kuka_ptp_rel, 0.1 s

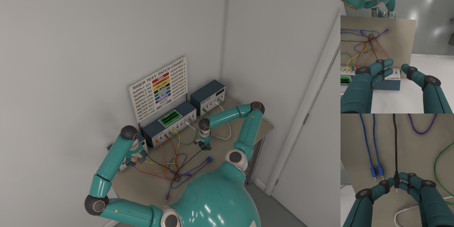R joints 110 96 -83 139 99 -80 68, 348 -269 917, 1 -2 -100, 100 -3 1, 6, tips 0 -13 144, 12 11 146, -12 10 146. L joints 158 77 -83 106 134 -109 -20, 349 185 1222, 6 0 -100, -1 100 0, 16, tips 0 17 145, 12 -16 146, -12 -17 147. Torso joints 412. Base. Camera -342 419 2305, 56 -37 -74, -62 -78 -8

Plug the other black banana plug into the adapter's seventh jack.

R: PTP_REL {A1 0.45, A2 -0.83, A3 0.97, A4 -2.54, A5 1.02, A6 -1.45, A7 -7.21}
R: GRIP(0.0)
